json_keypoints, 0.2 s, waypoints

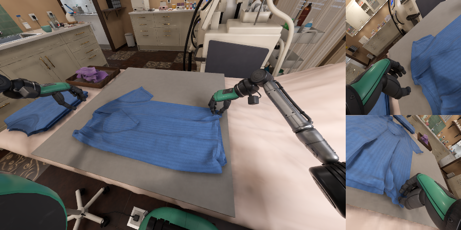R 613 -62 799, 1 4 -100, 15 99 4, 8, tips 15 35 124, 21 58 126, 4 59 125, -13 59 122, -28 61 109. L 450 567 890, 16 -3 -99, -98 11 -16, 39, tips 15 -20 125, 21 -74 125, 4 -74 126, -13 -75 122, -28 -76 109. Base. Head 15 35. Camera 176 23 1216, 65 21 -73, 25 -97 -6
{"right": {"points": [612.0, -66.4, 919.4, 610.6, -76.0, 799.0, 614.8, -47.9, 800.0], "thumb": [15.2, 35.2, 124.5], "index": [21.2, 58.5, 125.5], "middle": [3.8, 58.8, 125.4], "ring": [-12.5, 59.0, 121.6], "little": [-27.7, 60.8, 109.3]}, "left": {"points": [431.7, 570.3, 1008.2, 421.4, 570.3, 885.0, 479.4, 563.7, 894.4], "thumb": [14.7, -19.9, 124.7], "index": [21.1, -74.0, 125.4], "middle": [3.9, -74.0, 125.6], "ring": [-12.7, -74.6, 121.5], "little": [-27.9, -76.1, 109.4]}, "base": [0.0, 0.0, 0.000], "head": [0.263, 0.611]}

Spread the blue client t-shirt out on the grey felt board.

{"right": {"points": [612.6, -66.6, 912.7, 610.6, -76.3, 792.2, 615.0, -47.2, 793.4], "thumb": [14.4, 35.1, 125.0], "index": [21.2, 58.7, 125.6], "middle": [3.9, 59.0, 125.6], "ring": [-12.6, 59.6, 122.0], "little": [-27.9, 60.7, 109.6]}, "left": {"points": [457.8, 528.1, 1010.1, 452.2, 527.9, 886.6, 508.8, 515.4, 898.2], "thumb": [14.8, -19.6, 124.7], "index": [21.1, -73.5, 125.4], "middle": [3.9, -74.1, 125.6], "ring": [-12.6, -74.2, 121.5], "little": [-27.8, -76.3, 109.4]}, "base": [-0.1, 0.0, 0.000]}
